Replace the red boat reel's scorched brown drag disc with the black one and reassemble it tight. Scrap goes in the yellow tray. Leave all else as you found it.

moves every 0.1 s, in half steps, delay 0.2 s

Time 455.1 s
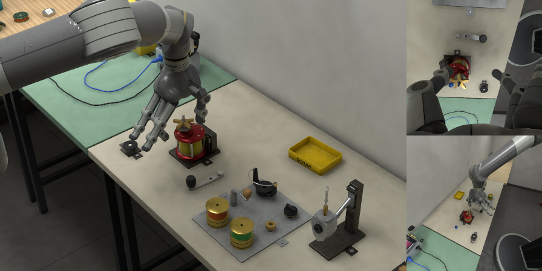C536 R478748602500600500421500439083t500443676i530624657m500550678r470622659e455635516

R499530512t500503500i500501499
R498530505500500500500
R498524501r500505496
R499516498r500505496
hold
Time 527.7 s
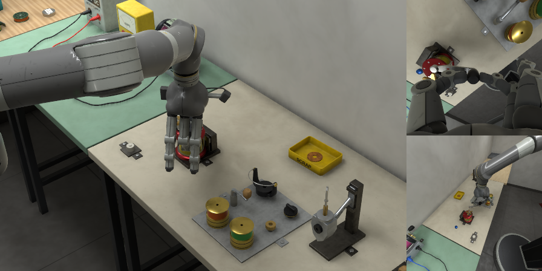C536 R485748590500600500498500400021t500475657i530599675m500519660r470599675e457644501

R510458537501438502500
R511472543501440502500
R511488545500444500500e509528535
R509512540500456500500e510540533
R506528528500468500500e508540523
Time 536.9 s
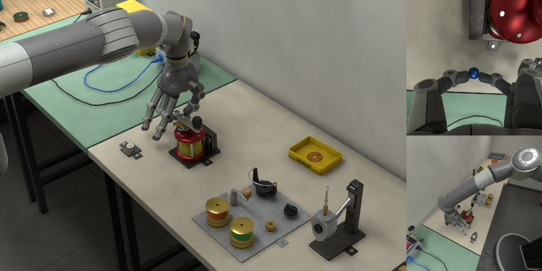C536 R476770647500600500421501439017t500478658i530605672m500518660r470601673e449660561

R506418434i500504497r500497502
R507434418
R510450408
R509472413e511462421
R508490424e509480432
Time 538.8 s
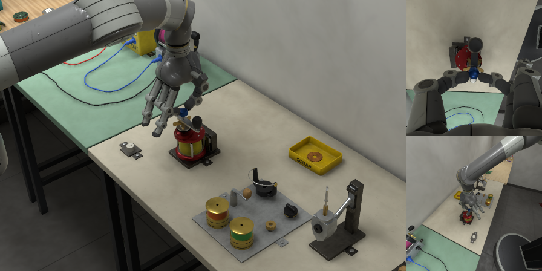C536 R479750616500600500421500439017t500478658i530602674m500518660r470596676e455637531

R502506499500508500500
R500504500500544500500
R500500500500586500500e486470522
R500500500500604500500
R501500502500598500500
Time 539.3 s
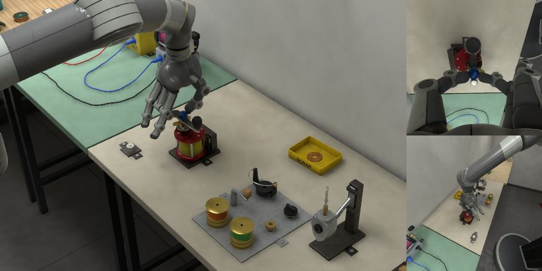C536 R479752616500600500409500459017t500478658i530602674m500518660r470596676e453635534

R500500500500560500500
R500500500500520500500
hold
hold
R500498500t500504498i500503498m500494497
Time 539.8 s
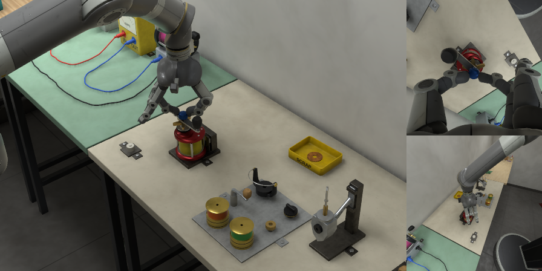C536 R479752616500600500401500516017t500478658i530602674m500518660r470596676e450630538

Rt500501500i500501500m500499500
Rt500498500m500502500
R500496500t500497500i500501499m500503500
R500488500t500495500m500505500
R500480500500494500500t500492500i500511493m500509500r500514492e500496491
R499472498500462500500i500515490r500517490e506502480
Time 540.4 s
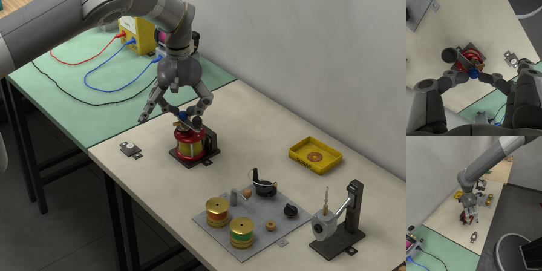C536 R479751616500600500401500515022t500476658i530602674m500521660r470596676e450629538

R498472496500434500500r500516490e510508474
R499482498500450500500i500507494r500515489
Ri500505496r500512491
Ri500505495r500509493
R500500500i500506495r500505496
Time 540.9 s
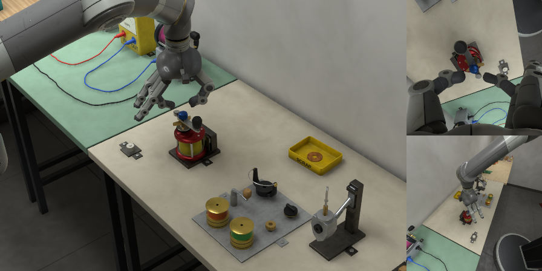C536 R479745616500600500402500481036t500469658i530615665m500529660r470619661e451630533

Ri500505496
Rt500493507m500507507
Rt500477517i500505496m500526517r500501499
Rt500457519i500505496m500547518
Rt500449511m500551510
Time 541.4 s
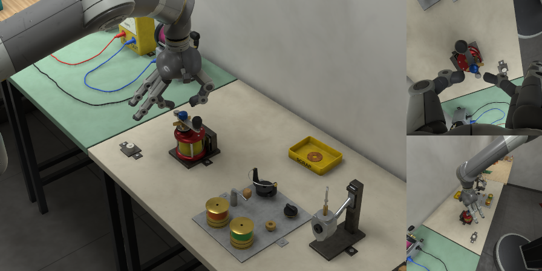C536 R479745616500600500402500481054t500461666i530621660m500539669r470624657e451630533

Rt500465503m500534501
Rt500479498m500516498
Rt500491498
Rt500495498
R500496500500496500500t500502499m500496500
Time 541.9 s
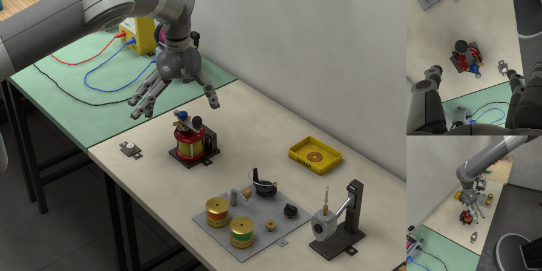C536 R479745616500600500402500481152t500409677i530624657m500591678r470624657e451630533

R500472500500476500500t500511499m500488500
R499452498500452500500
R499464498500426500500t500510499m500490499
R500490500500406500500t500508499m500490499e519536474
R503502501498396501500t500507500m500489500e524550474
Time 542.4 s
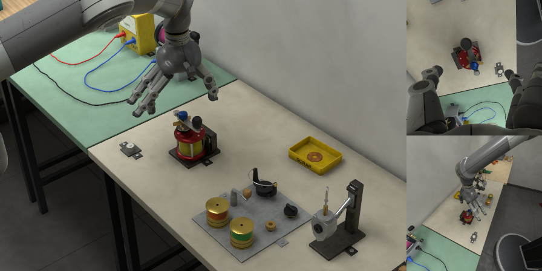C536 R479738615500600500415500448135t500420676i530625657m500578678r470624657e452629529

R504502498500394500500t500506500m500488500
R500500500500396500500t500507500m500488500e518548477
R499500498500396500500t500507500m500488500
R502502499500396500500t500508500m500488500
R503500501500396500500t500508500m500488500e512548484
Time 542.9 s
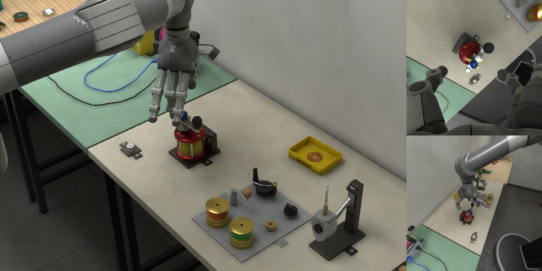C536 R479738615500600500499500400106t500430676i530625657m500560678r470624657e457642523

R501500502500396500500t500509500m500488500
R500502500500396500500t500509500m500488500e510550487
R500500500500396500500t500510500m500488500
R501500502500396500500t500510500m500488500e506550495
R501500502500396500500t500509500m500488500
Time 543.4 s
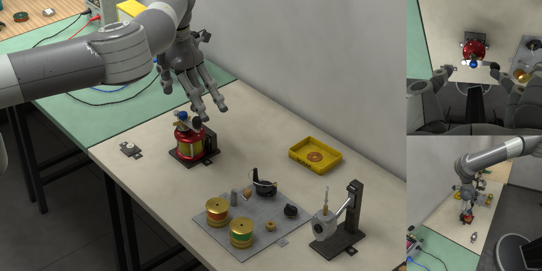C536 R480738615500600500585500447076t500442676i530625657m500541678r470624657e460656520

R498502501500396500500t500510500m500488500e504550498
R498500501500396500500t500511500m500488500
R499500503500396500500t500512500m500488500
R499498503500396500500t500512500m500495500e499552503
R498500501500402500500t500513500m500494500
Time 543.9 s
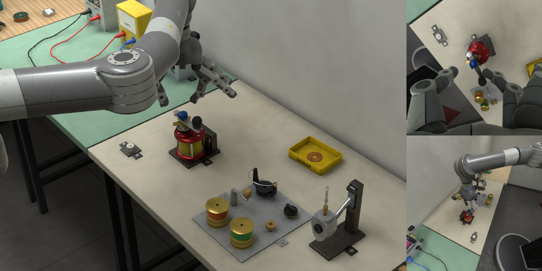C536 R480738616500600500594500534047t500455676i530625657m500525678r470624657e461668519

R500502500500440500500t500513500
Rt500513500
R498500501500498500500t500514500
R498502501500494500500t500503498i500499501m500495498r500499501
R500508500500458500500t500504499i500500499m500499500r500501500e498526505
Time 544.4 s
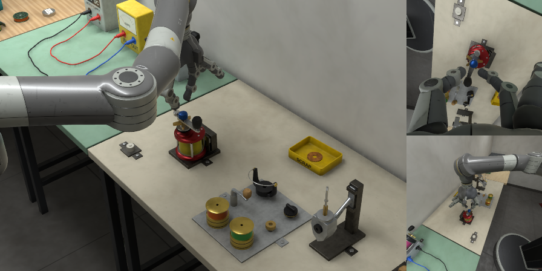C536 R479738616500600500560500580020t500475677i530625657m500518678r470624657e461675519

R500516500500418500500t500504499i500499500m500497499r500500501e494552507
R498520501500402500500t500508498i500496504m500492497r500495504e492558506
R498520501499406498500t500502500i500501499m500502500r500499500e491550504
R500512500499442498500t500501500i500501500m500499500r500501499e494530505
Rt500499501i500502498m500505502r500503497
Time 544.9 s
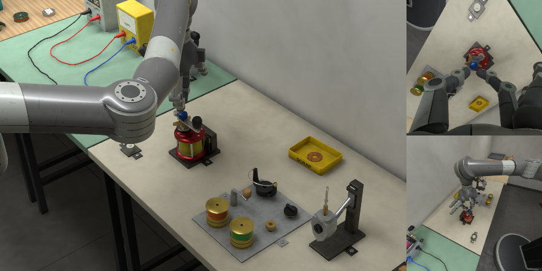C536 R479743616500600500495500600007t500482675i530623658m500512676r470621659e459687520

R500500500500498500500
Ri500502498m500503501
hold
Rt500503500m500496500
R499502503t500504500
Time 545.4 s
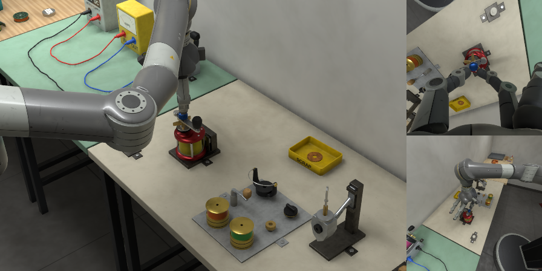C536 R479743616500600500486500599012t500481676i530625657m500516678r470624657e459689521

R499504503t500504500m500495500
R499506503t500504500m500495500
R500506500t500504500m500495500
R500504500t500504500m500495500
R500504500t500504500m500497500
R500506500t500504500
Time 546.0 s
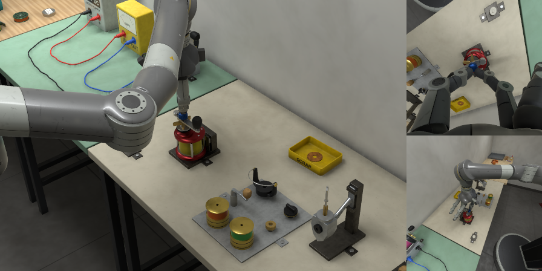C536 R479744617500600500486500599000t500486676i530625657m500509678r470624657e459689521

R500506500t500503499i500499501m500495498r500500501
R500512500i500494505m500493498r500498503
R500516500500508500500t500503499i500493506r500494505
R500516500500544500500t500504498i500493506m500491496r500493506e501498497
R502516499500582500500t500509496i500492506m500485493r500492506e505482498
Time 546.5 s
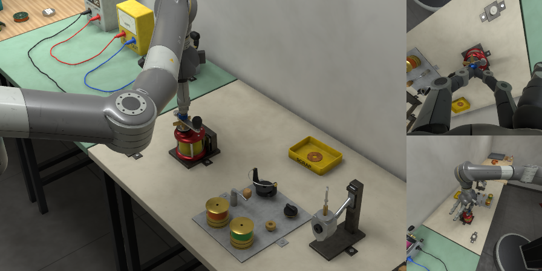C536 R479746617500600500489500599000t500488676i530620661m500508678r470622659e458690521

R504516498500600500500t500512495i500492506m500481491r500492506e506474495
R504516498500604500500i500492506r500492506e506470493
R501516497501602502500i500492505r500492505e506470493
R501516497501602502500i500492505r500492505e505472496
R501516497500604500500r500492505e504472498
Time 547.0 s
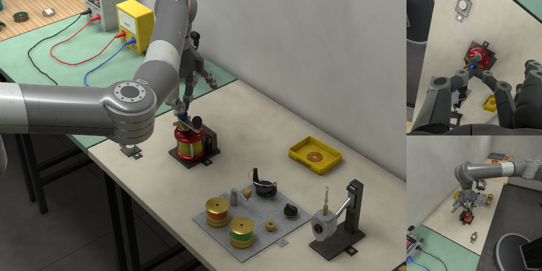C536 R480746616501600500563500578000t500488675i530610668m500507678r470612667e460681520

R501516497500604500500i500494503r500492505e504466498
R499516498500604500500r500492504e502466495
R499516498500604500500i500495502e502466499
R499516498500602500500i500495502r500496502e503466501
R499516498500602500500i500495502r500496501e500462504
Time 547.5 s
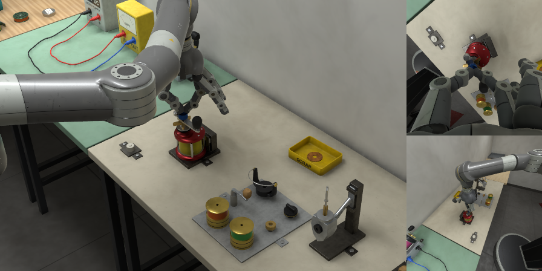C536 R480746615500600500600500490000t500488675i530600674m500507678r470599675e461669519

R499516498500604500500r500497501e499460507
R497516499498604501500e498466510
R498516501498602501500e497464512
R498516501500602500500e496464511
R498516501500604500500e494462511
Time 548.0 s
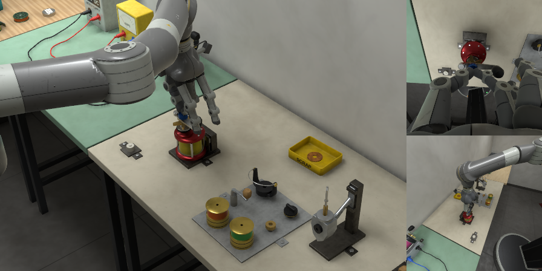C536 R480746615500600500547500412000t500489675i530595676m500507678r470595676e460657520

R498516501498606501500e492460517
R498516501498608501500e491460519
R499516503500610500500e490462522
R499516503500608500500e487460521
R499516503498608501500e486462528
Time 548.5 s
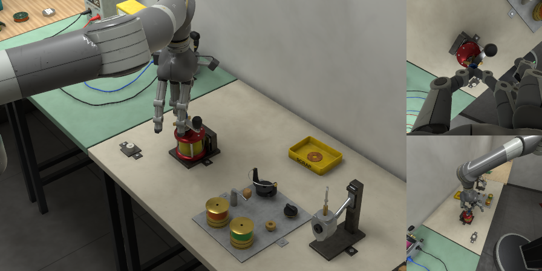C536 R479746615500600500451500413000t500489675i530595676m500507678r470595676e458645524

R499516503498610501500e485464531
R501516502498608501500e483464531
R501516502500608500500e482466532
R502516504500608500500e482468532
R503514501501594502500e484474529
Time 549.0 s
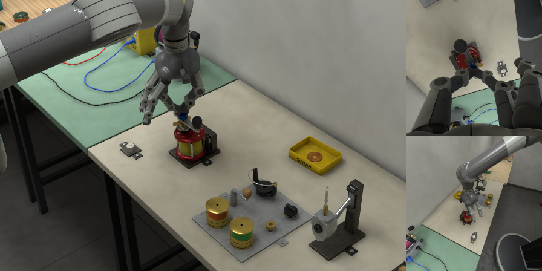C536 R478746616501600500400501509000t500489675i530595676m500507678r470595676e453632532

R503502501499554503500e489484516
R502494499498504501500
R499494498500448500500
R498494496500408500500e519530470
R498498496500394500500
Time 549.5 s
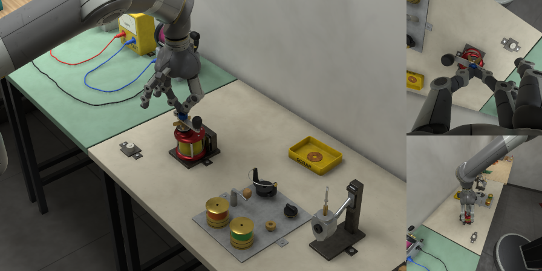C536 R479745616500600500406500534000t500489675i530595676m500507678r470595676e451629534

R501502497500392500500
R501502497500394500500e520544471
R501500497500394500500
R503500497500394500500t500509496i500498501m500484492r500499501e517550475
R502500499500392500500t500503498i500491504m500493497r500492503
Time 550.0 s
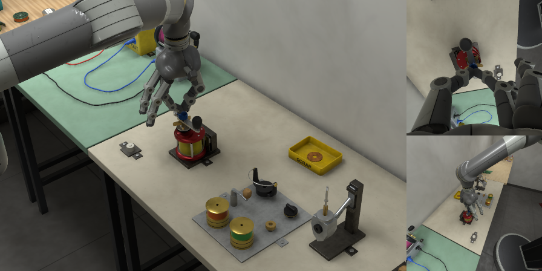C536 R479745615500600500416500445000t500489675i530595676m500507678r470595676e456640526

R504502498500394500500t500500499i500500501m500497498r500501500
R504500498500394500500i500509496m500497499r500509496e512550482
R503500501500392500500i500514493r500514493
R503502501501394502500i500512493r500512494e508550488
R503502501500396500500i500509495r500508495
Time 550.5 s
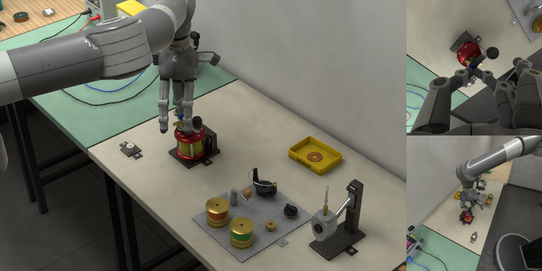C536 R479745615500600500505500400000t500487675i530597676m500507678r470598675e460654521

R503502501500398500500i500506496r500505497e504550489
R501500502500400500500i500504498r500504498
R502500504500400500500e502546499
R500500504500398500500i500501499r500501499
R499502503500398500500r500501499e499542498
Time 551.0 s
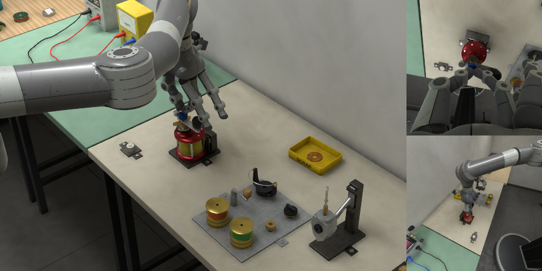C536 R480745615500600500587500450000t500487675i530610668m500507678r470610668e461667519

R501500502500398500500r500500499e498544501
R499500503500398500500
R498500505500400500500i500501500e495542504
R497502503500400500500
R497502503500398500500e494542505
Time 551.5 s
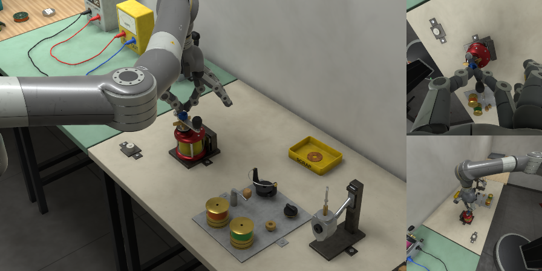C536 R480745616500600500589500545000t500487675i530610668m500507678r470610668e460679519

R498500501499394498500e492544508
R496500502499392498500
R496500502500394500500m500497498e491540509
R497500499500426500500
hold
